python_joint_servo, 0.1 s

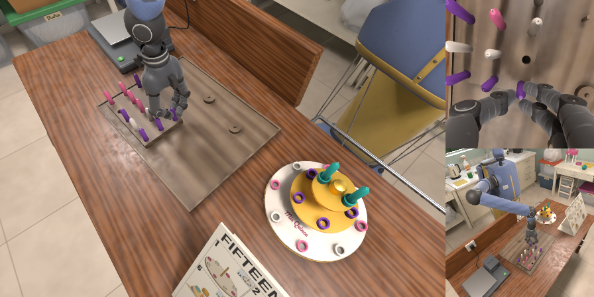R joints 115 36 -127 99 -65 16 -50, 803 -268 79, 0 0 -100, -94 -34 0, 5, tips 0 -16 177, 15 14 179, -15 9 178. Torso joints 574. Camera 898 178 594, -26 -43 -86, -85 52 0
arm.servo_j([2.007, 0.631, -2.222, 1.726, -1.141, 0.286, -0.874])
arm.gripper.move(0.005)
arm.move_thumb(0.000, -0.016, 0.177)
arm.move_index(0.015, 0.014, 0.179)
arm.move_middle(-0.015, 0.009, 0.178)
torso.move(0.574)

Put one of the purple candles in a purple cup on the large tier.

arm.servo_j([2.019, 0.632, -2.217, 1.730, -1.152, 0.295, -0.874])
arm.gripper.move(0.000)
arm.move_thumb(0.000, -0.008, 0.175)
arm.move_index(0.015, 0.007, 0.177)
arm.move_middle(-0.015, 0.007, 0.176)
